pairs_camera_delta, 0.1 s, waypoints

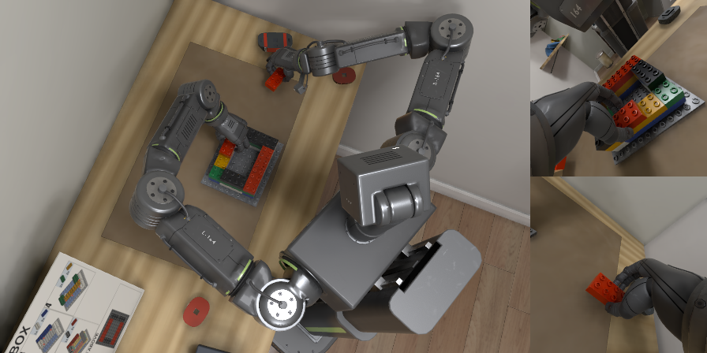R 38 -280 1428, -10 28 95, -80 -59 9, 27, tips 13 19 104, 20 58 105, 5 58 105, -8 34 48, -18 34 44. L -88 -84 1349, -10 28 96, -91 -42 3, 30, tips 14 -15 104, 20 -57 105, 6 -57 104, -8 -36 47, -18 -35 43. Base. Camera 1346, 10 -27 -96

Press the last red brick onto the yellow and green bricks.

R: position x=-9 y=+8 z=-53 grip=-15 thumb thumb_x=+1 thumb_y=+15 thumb_z=-4 index index_x=-1 index_y=-8 index_z=-2 middle middle_x=+0 middle_y=-8 middle_z=-3 ring ring_x=+0 ring_y=+0 ring_z=+0 little little_x=+0 little_y=+0 little_z=+0 | L: position x=+1 y=-4 z=-13 rotation rx=-0.1 ry=-0.1 rz=-0.5 grip=+4 thumb thumb_x=-1 thumb_y=+3 thumb_z=+0 index index_x=+0 index_y=-4 index_z=+0 middle middle_x=+0 middle_y=-4 middle_z=+0 ring ring_x=+0 ring_y=+1 ring_z=+0 little little_x=+0 little_y=+0 little_z=+0 | base forward=+0 left=+0 turn_left=+0.0
